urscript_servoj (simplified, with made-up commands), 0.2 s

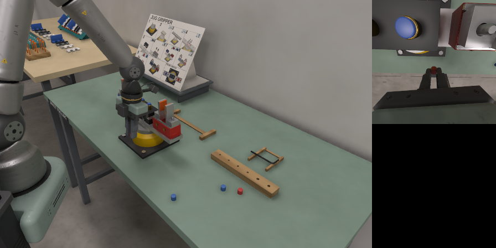R joints 21 22 -32 130 17 39 -25, 264 -267 896, -9 9 -99, -66 -75 -1, 15. Torso joints 512. Base. Camera -528 -466 1433, 85 2 -53, 2 -100 0
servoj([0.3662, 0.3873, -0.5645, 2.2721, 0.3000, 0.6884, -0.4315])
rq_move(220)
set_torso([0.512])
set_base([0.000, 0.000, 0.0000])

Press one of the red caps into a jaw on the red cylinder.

servoj([0.3563, 0.2759, -0.5936, 2.2065, 0.1544, 0.8193, -0.5196])
rq_move(255)
set_base([0.000, 0.000, 0.0005])
